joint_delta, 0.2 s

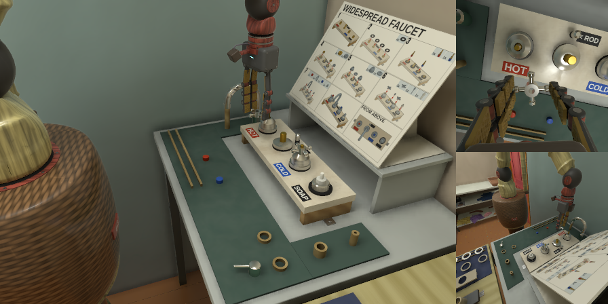R joints -28 22 33 82 0 43 -1, 565 288 151, 0 -1 -100, 50 -87 0, 54. Torso joints 253. Camera 398 -597 599, 8 83 -55, 100 -10 -1

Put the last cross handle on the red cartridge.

R490539476450501538603491
